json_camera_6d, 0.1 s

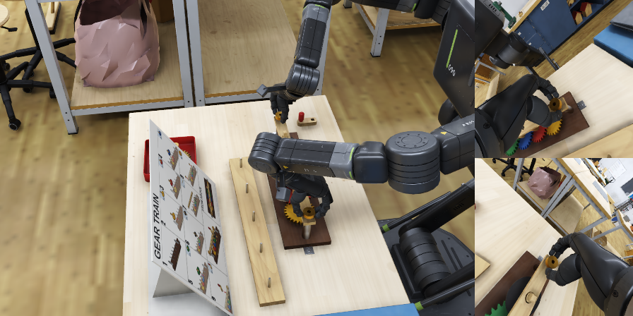R 125 -126 1519, 2 71 70, -28 -67 69, 29, tips 14 25 124, 23 68 125, 6 69 125, -10 43 56, -22 42 51. L 172 131 1256, 1 72 69, -99 9 -7, 28, tips 13 -26 124, 24 -68 125, 5 -70 125, -10 -42 56, -22 -42 51. Base. Camera 1084, -2 -72 -70
{"right": {"position": [0.125, -0.126, 1.519], "rotation": [-0.960, 0.208, -0.186, -0.278, -0.669, 0.689], "gripper": 0.029, "thumb": [0.014, 0.025, 0.124], "index": [0.023, 0.068, 0.125], "middle": [0.006, 0.069, 0.125], "ring": [-0.010, 0.043, 0.056], "little": [-0.022, 0.042, 0.051]}, "left": {"position": [0.172, 0.131, 1.256], "rotation": [0.109, 0.687, -0.718, -0.994, 0.085, -0.069], "gripper": 0.028, "thumb": [0.013, -0.026, 0.124], "index": [0.024, -0.068, 0.125], "middle": [0.005, -0.070, 0.125], "ring": [-0.010, -0.042, 0.056], "little": [-0.022, -0.042, 0.051]}, "base": [0.000, 0.000, 0.000]}

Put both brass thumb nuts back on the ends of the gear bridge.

{"right": {"position": [0.125, -0.126, 1.519], "rotation": [-0.673, 0.526, -0.520, -0.739, -0.457, 0.495], "gripper": 0.033, "thumb": [0.014, 0.022, 0.123], "index": [0.023, 0.070, 0.125], "middle": [0.006, 0.072, 0.125], "ring": [-0.010, 0.041, 0.058], "little": [-0.022, 0.041, 0.053]}, "left": {"position": [0.173, 0.132, 1.256], "rotation": [0.619, 0.535, -0.575, -0.785, 0.440, -0.436], "gripper": 0.038, "thumb": [0.014, -0.020, 0.124], "index": [0.024, -0.072, 0.125], "middle": [0.006, -0.072, 0.125], "ring": [-0.010, -0.040, 0.062], "little": [-0.021, -0.040, 0.056]}, "base": [0.000, 0.000, 0.000]}
